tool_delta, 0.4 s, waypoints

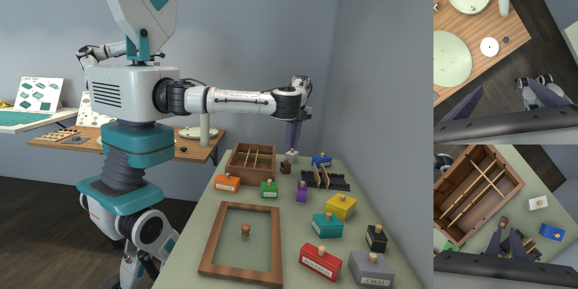R 317 359 1051, -3 100 4, 90 1 44, 22. L -348 204 1420, 0 100 0, 78 0 -62, 128. Camera 480, 1 32 95, 100 -2 0

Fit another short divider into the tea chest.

R413548499498496552500 L500500500500500500500
